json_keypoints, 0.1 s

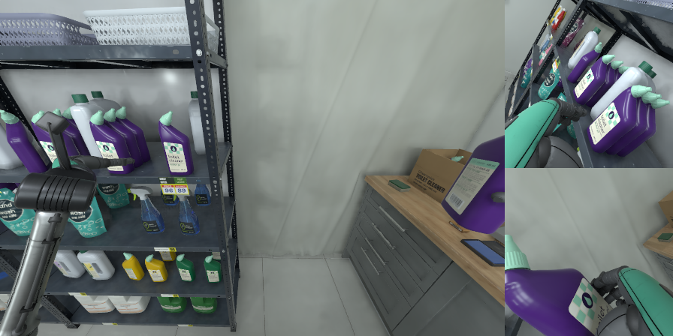R 333 -395 148, 55 80 -25, 82 -57 0, 78, tips 15 1 125, 21 94 126, 3 94 126, -13 92 121, -27 91 108. L 483 384 116, 96 -1 -27, -1 -100 -1, 96, tips 15 17 120, 21 -110 122, 4 -111 122, -12 -112 119, -28 -109 99. Base. Camera 93 -2 299, 89 1 -46, 1 -100 0
{"right": {"points": [267.0, -490.5, 177.6, 293.0, -367.1, 147.5, 373.5, -422.9, 147.7], "thumb": [14.6, 0.9, 124.6], "index": [20.6, 94.0, 126.1], "middle": [3.5, 93.7, 125.7], "ring": [-13.2, 92.5, 121.4], "little": [-27.3, 91.4, 108.4]}, "left": {"points": [367.4, 385.3, 148.4, 482.4, 326.4, 115.7, 483.5, 442.4, 116.5], "thumb": [15.2, 17.2, 120.5], "index": [20.8, -110.3, 122.3], "middle": [3.9, -111.5, 122.5], "ring": [-12.5, -111.6, 118.8], "little": [-28.0, -109.3, 98.9]}, "base": [0.0, 0.0, 0.000]}

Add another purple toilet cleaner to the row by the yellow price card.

{"right": {"points": [267.2, -487.4, 179.5, 299.2, -368.3, 149.2, 367.7, -415.8, 149.4], "thumb": [17.0, 26.9, 123.7], "index": [20.9, 82.1, 127.1], "middle": [4.2, 83.7, 125.5], "ring": [-12.0, 86.1, 121.3], "little": [-27.8, 92.4, 108.3]}, "left": {"points": [367.4, 388.3, 147.6, 482.4, 329.4, 114.9, 483.6, 445.4, 115.7], "thumb": [14.6, 17.8, 120.6], "index": [20.8, -112.5, 121.3], "middle": [3.9, -111.5, 122.4], "ring": [-12.4, -111.8, 118.8], "little": [-28.0, -109.4, 98.8]}, "base": [2.6, 25.0, 0.000]}
